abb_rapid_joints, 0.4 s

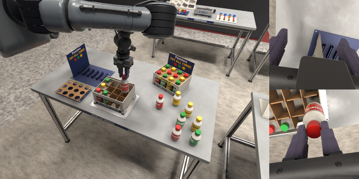R joints 87 55 -113 123 -69 -15 -39, 353 -259 257, 0 0 -100, 26 -97 0, 27. L joints 33 2 28 79 -37 -109 28, 576 392 285, 7 0 -100, 32 -95 2, 94. Torso joints 652. Base. Camera -164 -766 826, 56 46 -68, 64 -77 1
T_ROB_R: MoveAbsJ [86.7,54.8,-112.6,122.9,-69.3,-15.2,-39.4], vmax, fine, tool0;
T_ROB_R: g_MoveTo 26.8;
T_ROB_L: MoveAbsJ [32.7,2.3,27.6,78.8,-36.8,-109.2,28.5], vmax, fine, tool0;
T_ROB_L: g_MoveTo 94.0;
Set_torso [651.7];
Set_base [0.0,0.0,0.0];

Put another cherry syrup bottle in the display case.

T_ROB_R: MoveAbsJ [83.7,39.6,-110.7,123.5,-71.5,-17.6,-23.2], vmax, fine, tool0;
T_ROB_R: g_MoveTo 0.0;
T_ROB_L: MoveAbsJ [32.7,2.2,27.7,78.9,-36.8,-109.4,28.4], vmax, fine, tool0;
Set_torso [650.7];
Set_base [0.0,-0.1,0.0];
